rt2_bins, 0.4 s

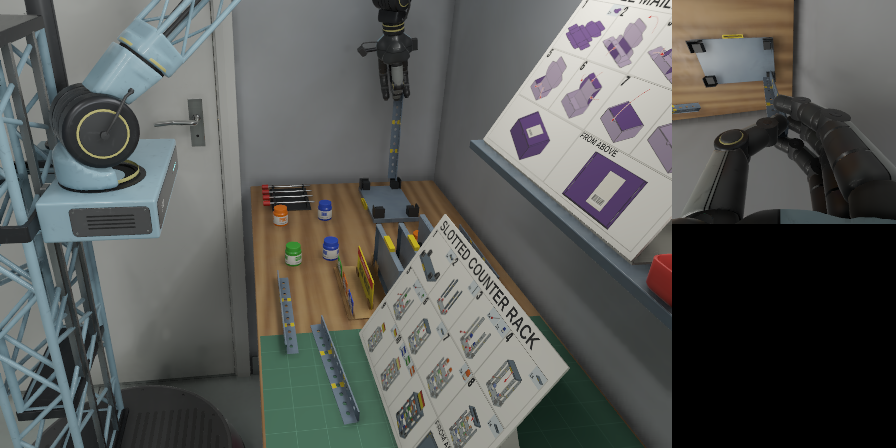R 775 504 1121, 16 17 -97, 7 98 18, 0, tips 0 -7 175, 30 -5 173, 0 12 179, -30 -5 173. Base. Camera 349 -1068 1509, 15 88 -45, 99 -15 3

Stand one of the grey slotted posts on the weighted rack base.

0 130 132 128 129 125 139 255 128 128 128 128 128 128 128 127 128 128 128 128 128 128 128
